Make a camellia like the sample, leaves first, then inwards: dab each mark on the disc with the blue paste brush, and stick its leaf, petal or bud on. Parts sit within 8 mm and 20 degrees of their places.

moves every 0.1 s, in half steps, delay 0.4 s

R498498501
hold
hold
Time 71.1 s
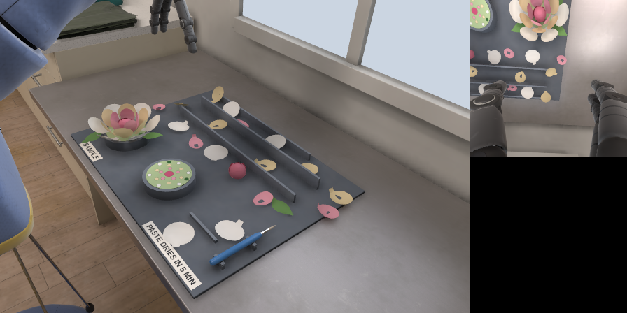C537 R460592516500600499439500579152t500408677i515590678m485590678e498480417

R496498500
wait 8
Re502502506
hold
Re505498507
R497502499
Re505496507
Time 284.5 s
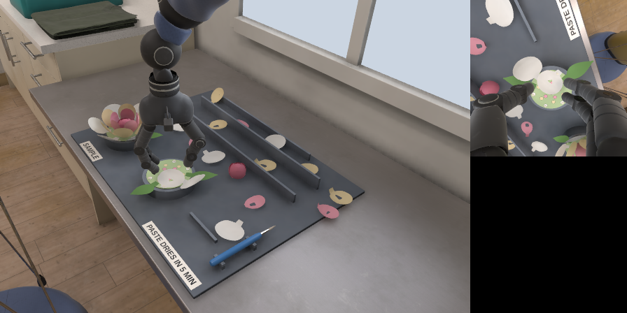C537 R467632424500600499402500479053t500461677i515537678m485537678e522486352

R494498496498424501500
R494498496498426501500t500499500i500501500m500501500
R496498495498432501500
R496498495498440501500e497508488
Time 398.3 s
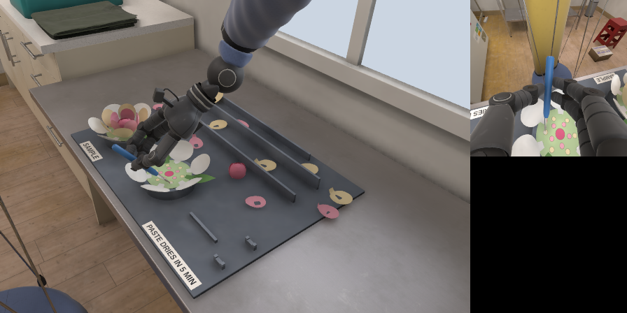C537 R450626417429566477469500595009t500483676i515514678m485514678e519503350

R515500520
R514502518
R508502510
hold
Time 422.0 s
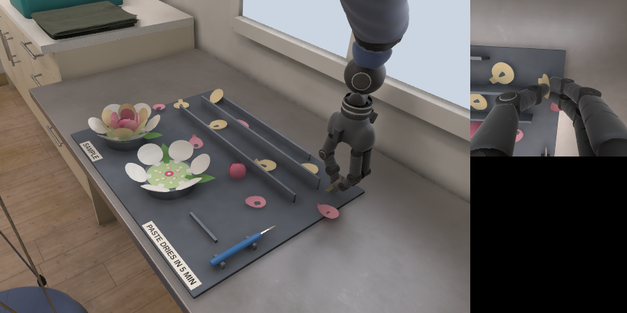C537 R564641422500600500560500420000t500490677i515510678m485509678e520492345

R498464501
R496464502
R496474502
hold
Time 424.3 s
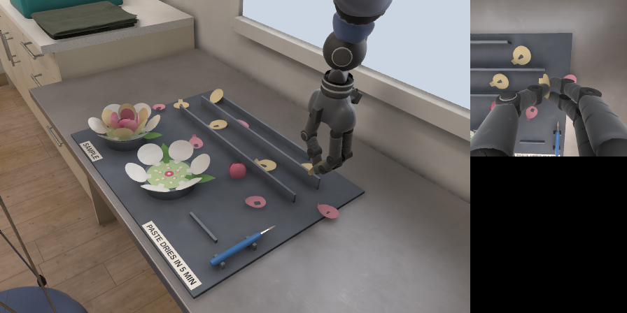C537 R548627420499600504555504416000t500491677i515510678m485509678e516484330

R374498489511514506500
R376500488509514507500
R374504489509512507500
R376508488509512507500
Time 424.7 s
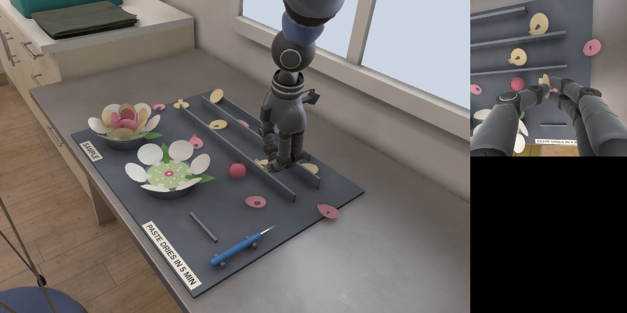C537 R525626418498599511547511412000t500491677i515510678m485509678e511479318

R379512489509514507500
R390514491509512507500
R406518491509510505500
R432520493506506504500
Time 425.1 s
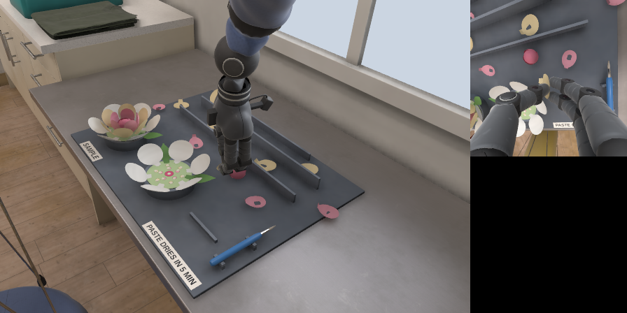C537 R496626416495598519536519409000t500491677i515510678m485509678e508477312

R457522496504504505500
R478516498503502503500
R491508499
hold
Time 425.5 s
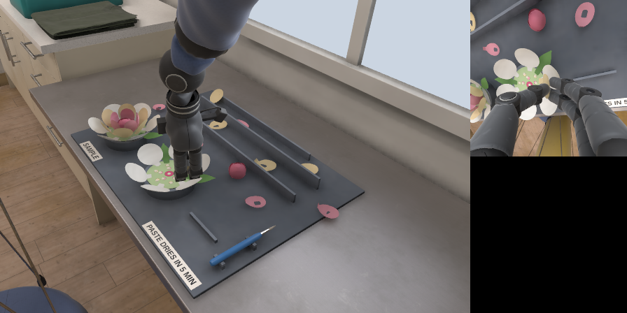C537 R473629414494597525527526407000t500491677i515510678m485509678e508478311

hold
hold
R497504503500502500500i500498500
R496512506502502499500i500499500
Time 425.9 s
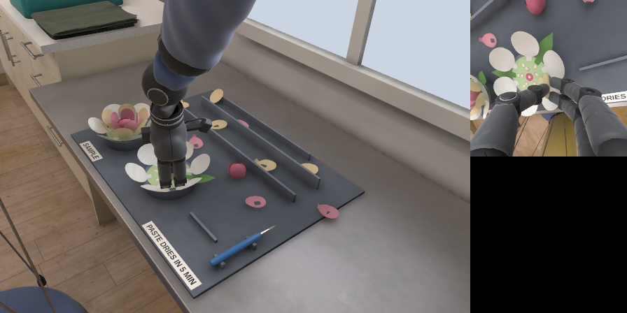C537 R468633413492596527525528407000t500491677i515510678m485509678e508480312

R495512504
R496510500i500498499m500498499
hold
R498502501
hold
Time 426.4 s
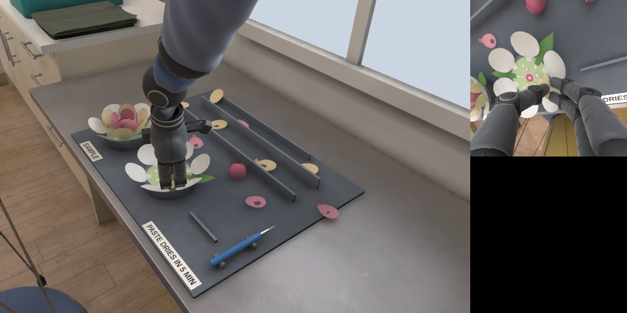C537 R468635414492596528524529407000t500491677i515510679m485509678e509481313

hold
Rt500502499
hold
hold
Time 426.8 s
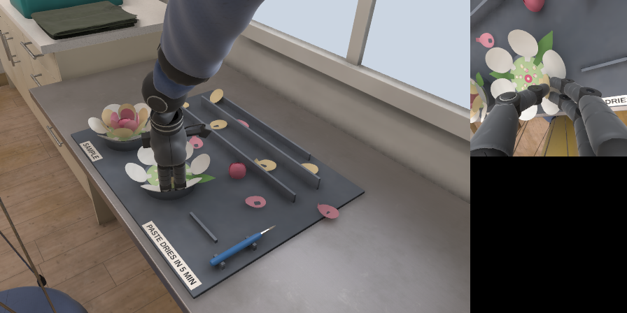C537 R467637414492596528524529407000t500491676i515510678m485509678e509482314

hold
Rm500499500
Rt500501500i500499500
Rt500499500i500501500m500501500
Rt500498500i500502500m500502500
Rt500496500i500504500m500504500
Rt500495500i500505500m500505500
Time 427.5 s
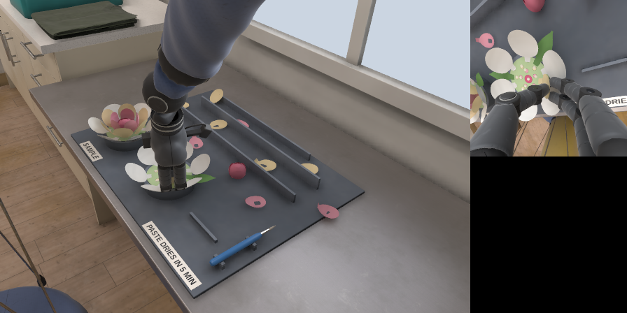C537 R467637414492596528524529407000t500490676i515510678m485509678e509482314

Rt500495500
hold
hold
hold
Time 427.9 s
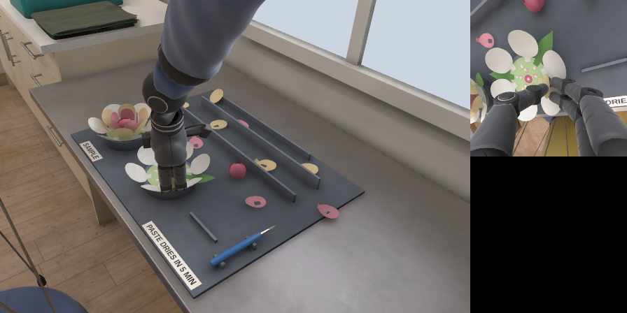C537 R467637414492596528524529407002t500487677i515513678m485512678e509482314

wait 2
R498492496t500498500i500502500m500502500
R500486496
R503478492m500502500
R505474491
R508466488
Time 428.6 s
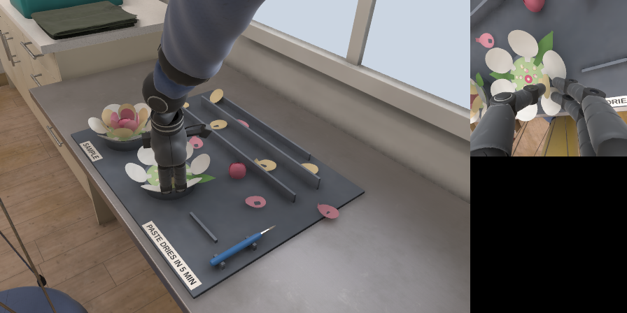C537 R467637414492596528524529407009t500483677i515516679m485515678e509482314

R513460490t500497500i500502500m500503500
R530468509497494497500
R551482531493486494500t500497500i500503500m500503500
R570498549489482494500t500496500i500504500m500504500
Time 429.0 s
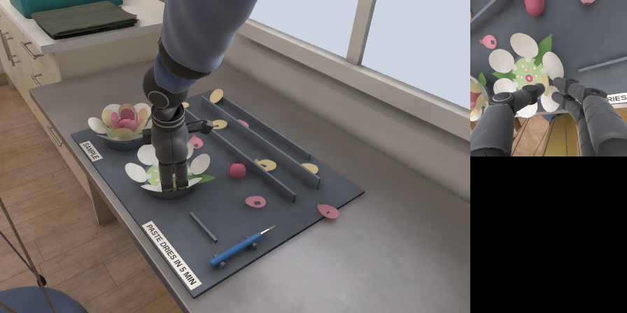C537 R469633413493596528524529407013t500482677i515517679m485517678e508479311

R582508557488478492500
R586514562487476490500t500494500i500506500m500506500e533538571
R585518560487476490500t500497500i500503500m500503500e533536581
R591518564485474491500t500494500i500507500m500507500
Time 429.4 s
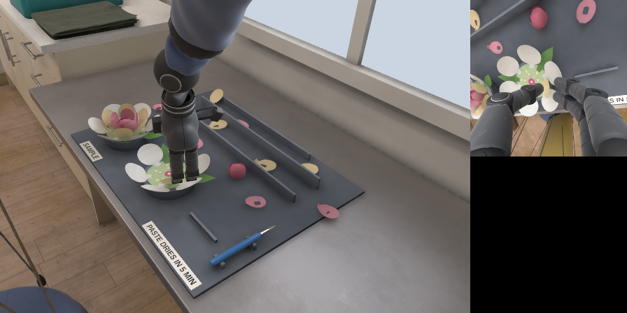C537 R473627413493596527527527408017t500479677i515519679m485519678e507476310

R588520563485476491500t500497500i500503500m500503500
R583522559485478491500t500493500i500507500m500507500
R582524557486478493500t500497500i500503500m500503500
R573524552487478495500t500494500i500507500m500507500
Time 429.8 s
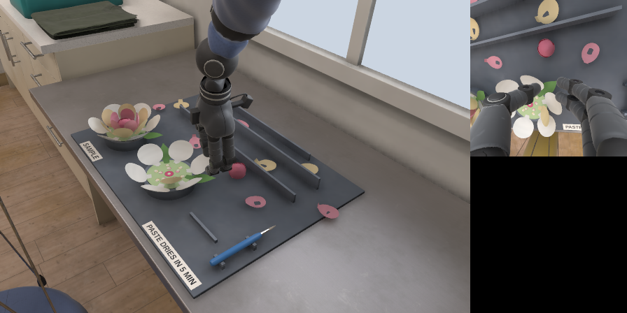C537 R493630426495598517545517412029t500473677i515525679m485525678e513484323

R563522543489482494500t500497500i500503500m500503500e517524578
R546518533493486494500t500495500i500505500m500505500e512516560
R531512522496490495500
R514508507497496497500
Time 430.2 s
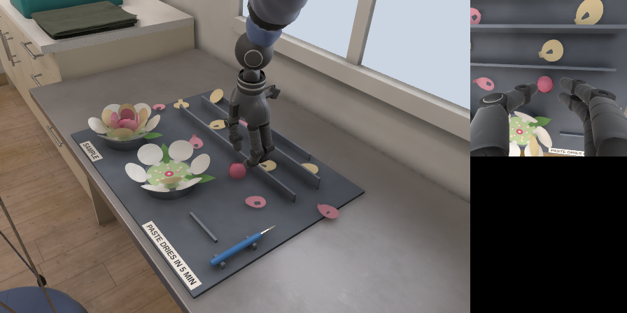C537 R512636439497600507560507420040t500468677i515531679m485531678e519492341

R503504503
R498500501
hold
hold
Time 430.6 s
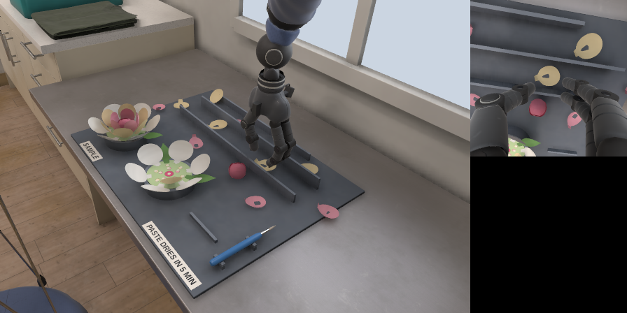C537 R523640446499600501568501427050t500463677i515536679m485536678e521495354

R502506499500490500500
R504514500500482500500
R503522501499486498500
R498526501
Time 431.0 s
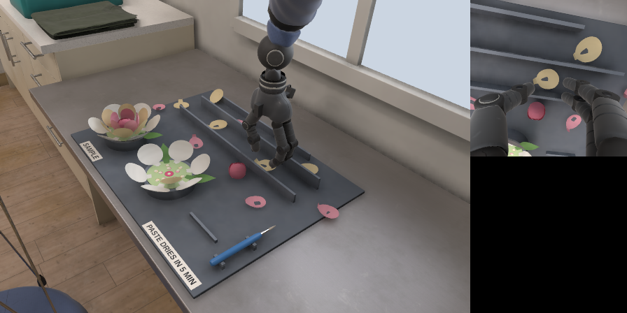C537 R523641447500600500569500427052t500462677i515536679m485537678e521496356

R494522502
R494514502
R493508503
R492504501t500501499i500498499m500499499
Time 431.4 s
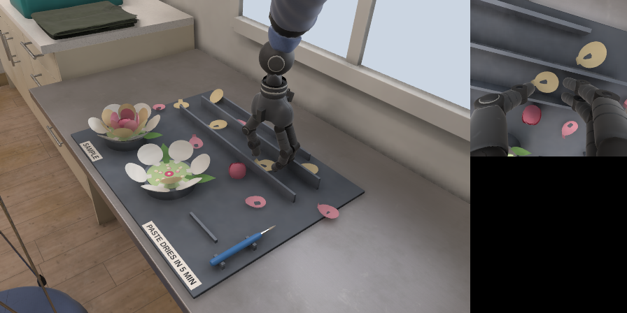C537 R524645447500600500575499434052t500462677i515537679m485537678e521497357

R493500505t500504499i500496499m500497499
R492498507
R490498508
R490496506i500498500m500498500
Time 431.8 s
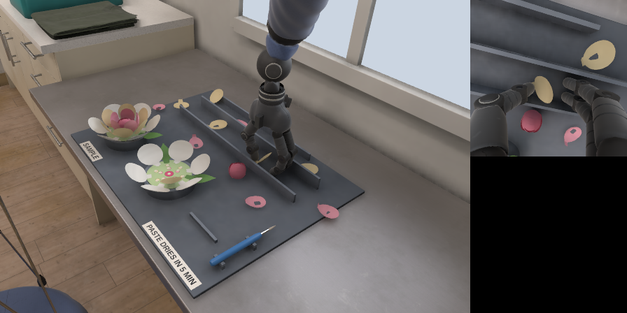C537 R524649448501600500575499434052t500462677i515536679m485537678e521500359

R490496506t500501500i500498500
R491496506t500501500i500498500m500498500
R493490503t500502500i500498500
R496486502t500503501i500496500m500496501
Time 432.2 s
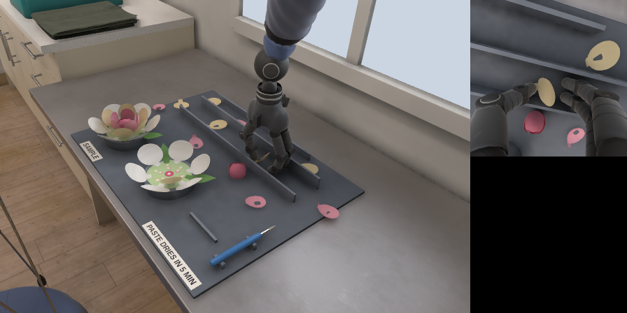C537 R522649449501600500575499434045t500466676i515534678m485534678e521500360

Rt500509501i500495500m500491501
Rt500504500m500496500
Rt500505500i500495500m500494500
Rt500501500i500499500m500499500
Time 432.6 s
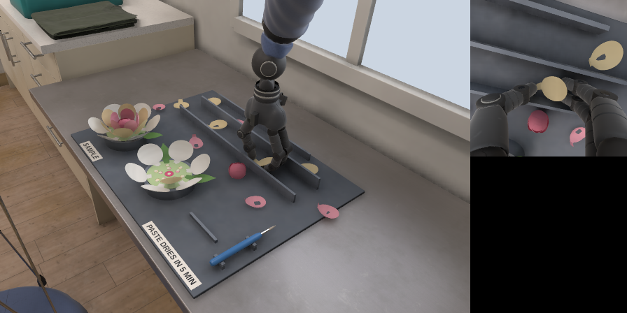C537 R521649450501600500575499434042t500467676i515532678m485532677e521501361

Rt500503499i500499499m500497499
Rt500501500i500499500m500498500
Rt500502500m500498500
Rt500502500i500498500m500498500
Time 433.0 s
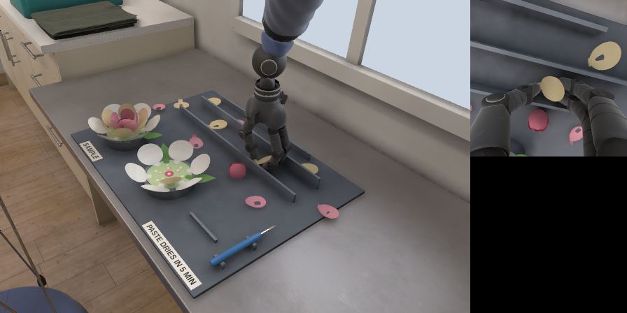C537 R521648450501600500575499434029t500473676i515526678m485525678e521500361

hold
R498496496500498500500t500500499i500499500m500500499
R498494494500496500500t500497500i500502500m500503500
R498498496t500495501i500503501m500505501
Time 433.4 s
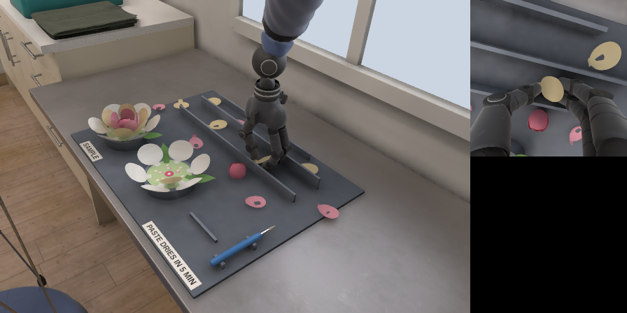C537 R521648450501600500575499434027t500475676i515525678m485523678e521500361

R499502498m500504501
R497504499
R496502502t500501500i500499500m500499500
R494500502t500501500m500499500
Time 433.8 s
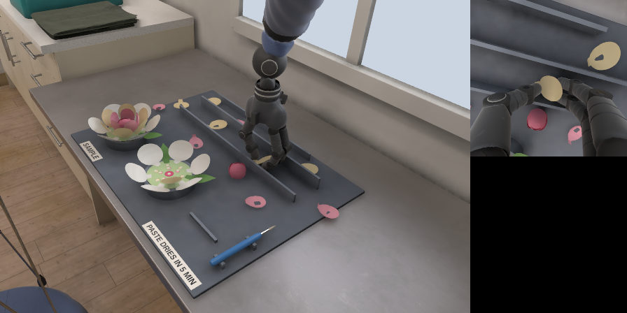C537 R521648449501600500576499435027t500475676i515525678m485524678e521500360

R493498503t500503500i500497500m500497500
R493492503t500503499i500497499m500497499
R494484502t500503499i500497499m500497499
R496480502t500503499i500497499m500497499
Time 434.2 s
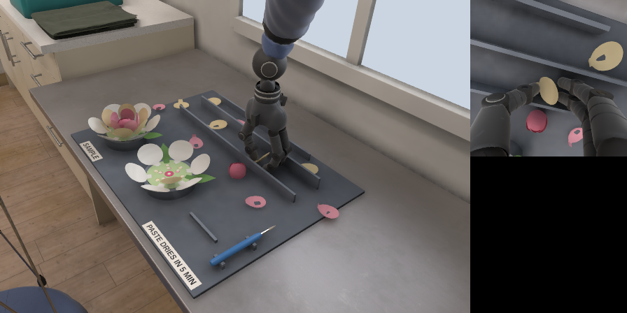C537 R521649450500600500576499435031t500472677i515526678m485526678e521500360

R496480502t500501500i500498500m500499500
R496482500t500503501i500496501m500497501
R496482500t500503501m500497501
R496484500t500504500i500496500m500496500
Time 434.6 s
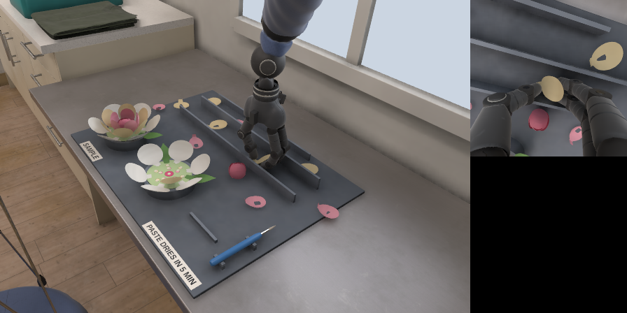C537 R521647450501600500576499435025t500476676i515523678m485523678e521500361

R496484502t500505500i500494500m500495500
R496486502t500505500m500495500
R496488502t500504500i500495500m500495500
R496490500t500501499i500498499m500498499
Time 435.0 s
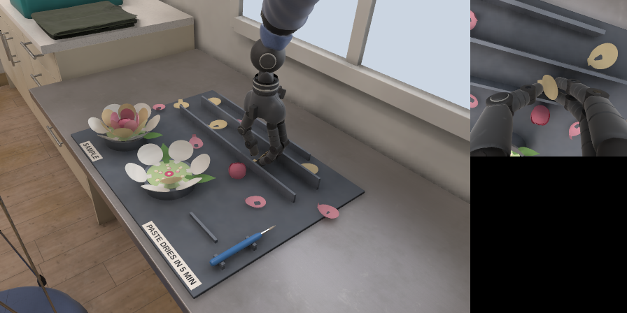C537 R520644451501600500576499435018t500479677i515519678m485520678e521499360

Rt500503499i500497499m500497499
Rt500501500i500499500m500499500
Rt500502500i500498500m500498500
Rt500503501i500496501m500496501
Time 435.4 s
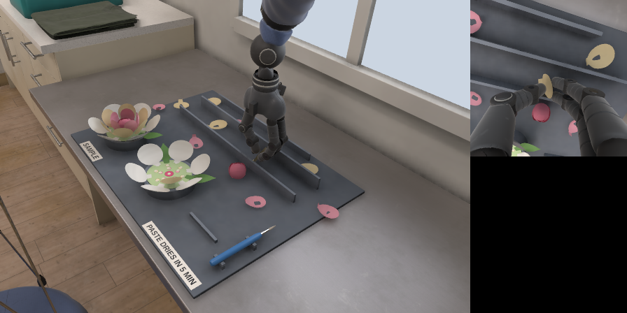C537 R520642451501600500576499435007t500484676i515514678m485515678e521498359

hold
Rt500504500i500495500m500495500
Rt500501499i500498499m500499499
Rt500503499i500497499m500497499
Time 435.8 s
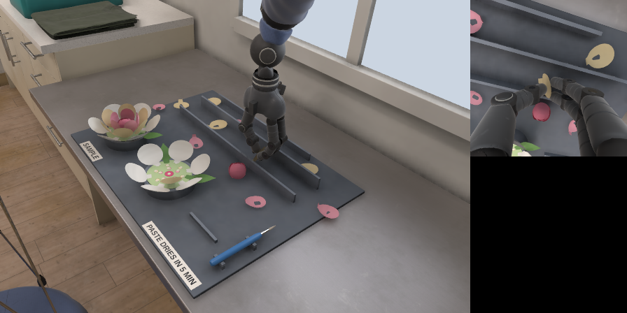C537 R520642451501600500576499435004t500486676i515512678m485513678e521498359

R497492499
R497488499
R497484499
R498478501
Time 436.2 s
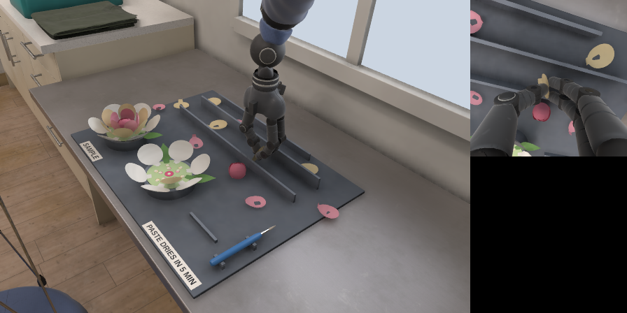C537 R520642451501600500576499435000t500489677i515508678m485509678e521498359

R498472501
R498466501
R497462499
R497472499
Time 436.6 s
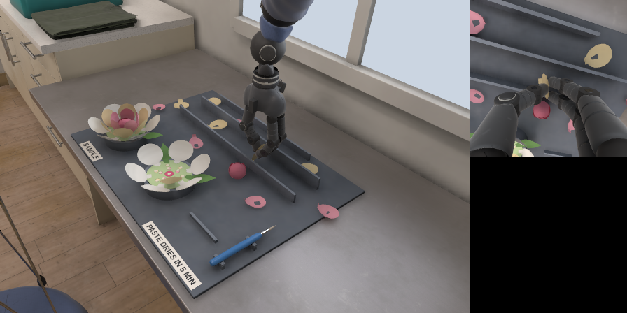C537 R520640451501600500576499435000t500489676i515508678m485509678e521497358

R497488499
hold
hold
R484476492502496504500
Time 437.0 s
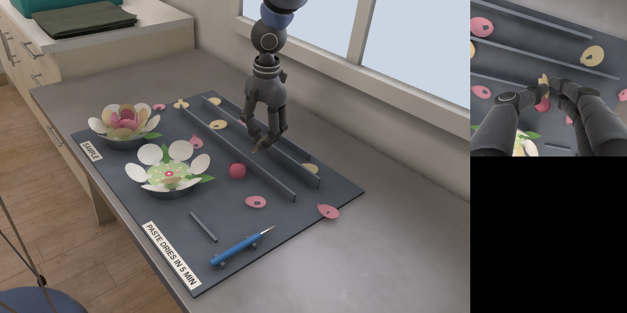C537 R520633451501600500576499435000t500489676i515508678m485509678e522495356

R466456479503490507500
R441452461505482511500
R422462447506478515500
R409472442508474519500
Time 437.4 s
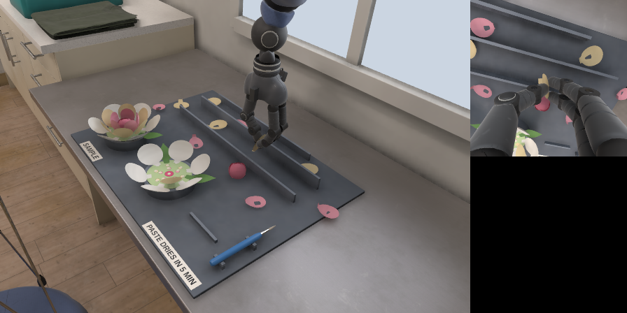C537 R520633451500600500576500435000t500489676i515508678m485509678e522494356

R407482443508472520500
R407496443510472520500
R409510442510474520500
R421524448509478518500
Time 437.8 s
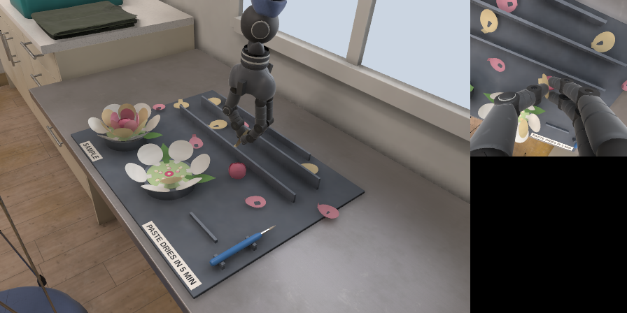C537 R507624442492600503584509446000t500489676i515508678m485509678e520490345

R436534459508482514500e493494477
R457538474506488509500
R478532488504494505500
R489520494
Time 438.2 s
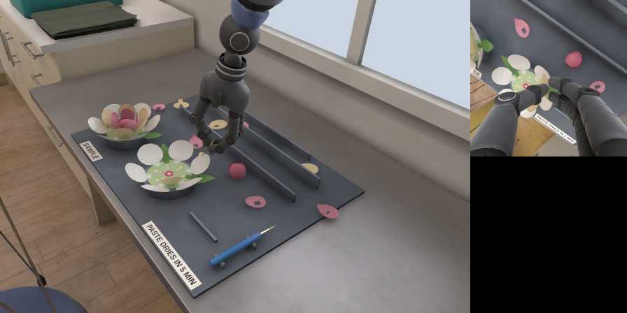C537 R488624430478597507590523464000t500489676i515508678m485509678e517486332

R495508498
hold
R497498499
hold
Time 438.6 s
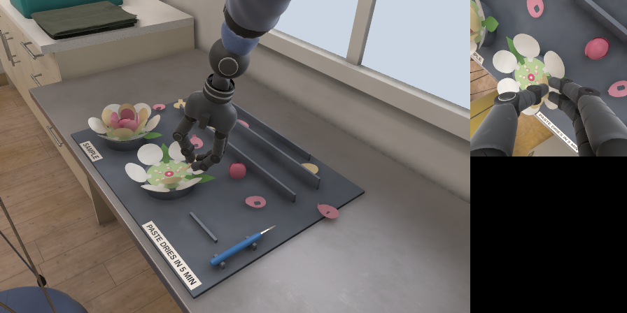C537 R480632425472596508591530472000t500489676i515508678m485509678e516487330

hold
R496506502498502501500
R494514502497506499500m500499499
R494514502
R496510500m500499500
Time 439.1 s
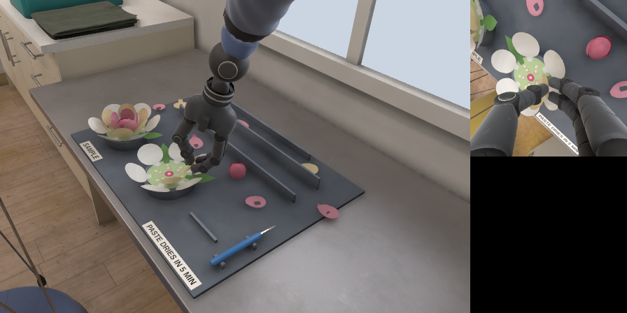C537 R480633425471595508591530472000t500489676i515508678m485509678e516487330

R497504499
R497502499t500502499
hold
hold
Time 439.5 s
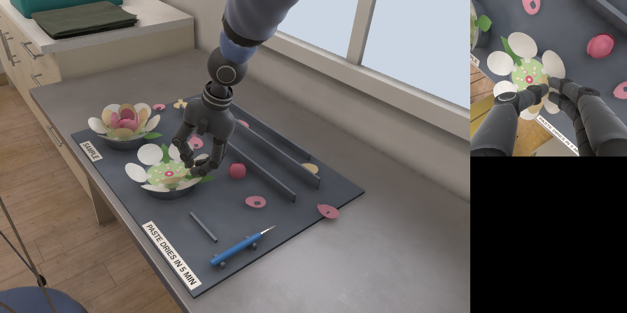C537 R480636425472596508591529469000t500489676i515508678m485509678e516489332

Ri500499499
hold
hold
hold
hold
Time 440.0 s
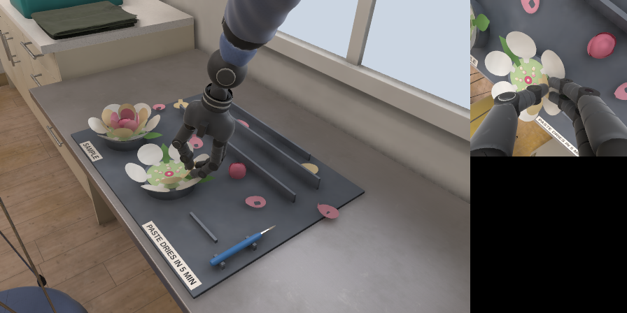C537 R480636425472596508591529469000t500489676i515508678m485509678e516489332

R497498499
hold
hold
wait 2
R498500501
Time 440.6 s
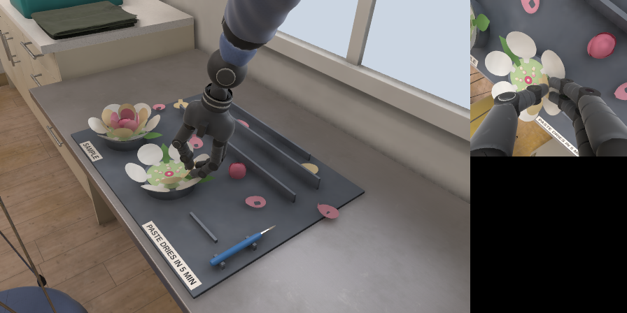C537 R480637425472596508591529469000t500489676i515508678m485509678e516489332

hold
hold
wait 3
Rt500501500i500499500
Rm500499500
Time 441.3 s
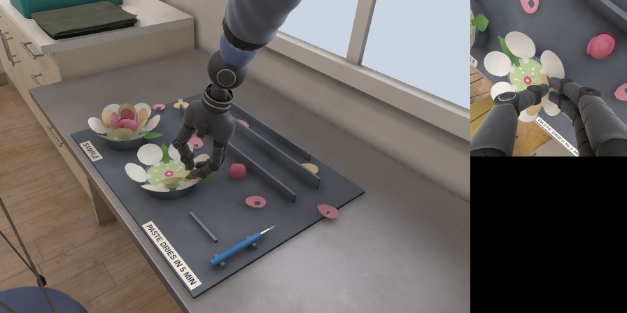C537 R480637425472596508591529469000t500489676i515508678m485509678e516489333

Rt500499500i500501500m500501500
Rt500498500i500502500m500502500
Rt500496500i500504500m500504500
Rt500496500i500505500m500505500
hold
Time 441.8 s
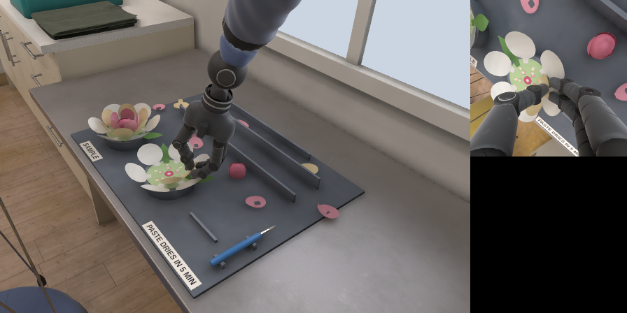C537 R480637425472596508591529469000t500489677i515509678m485509679e516489333

Ri500503500
hold
hold
R499492498t500497500i500502500m500503500
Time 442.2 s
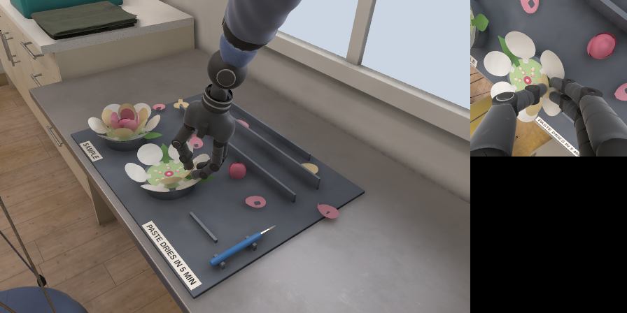C537 R480637425472596508591529469004t500486677i515512678m485512679e516489333

R501486497i500502500
R503478497i500502500
R507472497
R511464495
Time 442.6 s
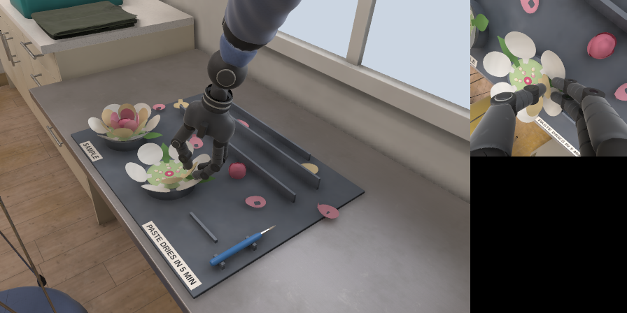C537 R480637425472596508591529469008t500484677i515515678m485515679e516489333

R513458501t500498500i500502500m500501500
R501462530497504499500
R488472561496510495500t500497500i500504500m500503500
R479484591493514494500
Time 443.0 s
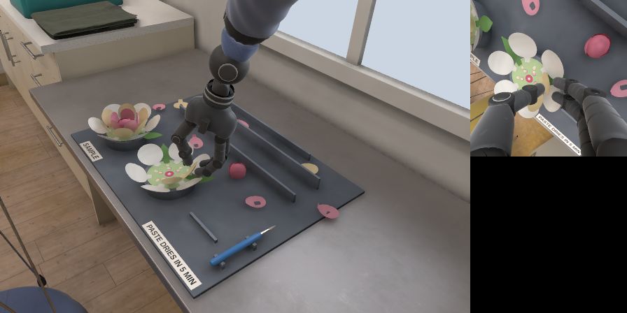C537 R481633425472596508591529469013t500481677i515517678m485517679e516487330

R477494607493516492500t500497500i500503500m500504500
R474502612493516492500t500497500i500503500
R474506610494516491500t500496500i500503500m500504500e520534613
R476506609494518491500t500496500i500504500m500504500
